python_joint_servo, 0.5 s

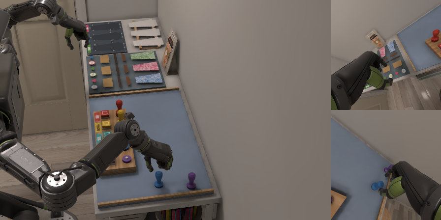R joints 87 53 -87 103 -121 67 -125, 558 -237 895, 1 0 -100, 100 1 1, 26, tips 15 18 124, 15 76 126, 6 43 74, -10 40 66, -22 39 59. L joints 103 101 -68 134 89 -88 41, 318 384 1030, 0 -1 -100, -99 -13 0, 27, tips 15 -18 124, 15 -76 126, 6 -44 74, -10 -40 66, -22 -39 59. Torso joints 334. Base. Camera 368 -1354 2046, 14 77 -62, 98 -17 1
right.servo_j([1.525, 0.932, -1.520, 1.790, -2.112, 1.175, -2.188])
right.gripper.move(0.026)
right.move_thumb(0.015, 0.018, 0.124)
right.move_index(0.015, 0.076, 0.126)
right.move_middle(0.006, 0.043, 0.074)
right.move_ring(-0.010, 0.040, 0.066)
right.move_little(-0.022, 0.039, 0.059)
left.servo_j([1.806, 1.763, -1.195, 2.344, 1.549, -1.539, 0.710])
left.gripper.move(0.027)
left.move_thumb(0.015, -0.018, 0.124)
left.move_index(0.015, -0.076, 0.126)
left.move_middle(0.006, -0.044, 0.074)
left.move_ring(-0.010, -0.040, 0.066)
left.move_little(-0.022, -0.039, 0.059)
torso.move(0.334)
base.move(0.000, 0.000, 0.000)

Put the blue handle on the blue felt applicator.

right.servo_j([1.522, 0.939, -1.521, 1.799, -2.116, 1.173, -2.184])
right.move_thumb(0.015, 0.018, 0.125)
right.move_index(0.016, 0.076, 0.126)
right.move_little(-0.022, 0.040, 0.059)
left.servo_j([1.803, 1.760, -1.197, 2.348, 1.546, -1.537, 0.717])
left.gripper.move(0.026)
left.move_index(0.015, -0.075, 0.126)
left.move_middle(0.006, -0.044, 0.075)
left.move_ring(-0.010, -0.040, 0.065)
left.move_little(-0.021, -0.039, 0.059)
